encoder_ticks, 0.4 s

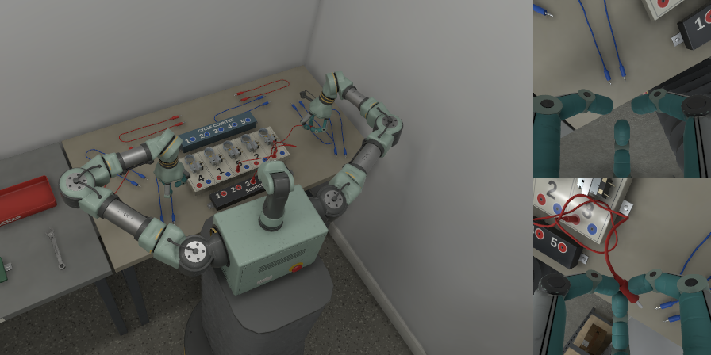R joints 105 68 -109 82 -99 101 -109, 478 -443 140, -3 27 -96, 0 -96 -28, 9, tips 0 -12 131, 13 9 132, -10 3 131. L joints 105 43 -94 127 -112 107 -40, 384 168 187, 0 0 -100, 0 -100 0, 23, tips 0 20 132, 17 -10 132, -17 -10 132. Torso joints 379. Base. Camera -482 404 1540, 47 -34 -81, -44 -89 11
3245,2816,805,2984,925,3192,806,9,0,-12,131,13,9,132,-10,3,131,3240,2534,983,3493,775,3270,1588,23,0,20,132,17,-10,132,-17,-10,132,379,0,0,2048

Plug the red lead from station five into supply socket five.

3069,2874,921,3117,1271,3038,639,0,0,-8,129,5,3,127,-3,2,127,3240,2534,983,3492,775,3270,1588,23,0,20,133,17,-10,132,-17,-10,132,379,0,0,2048
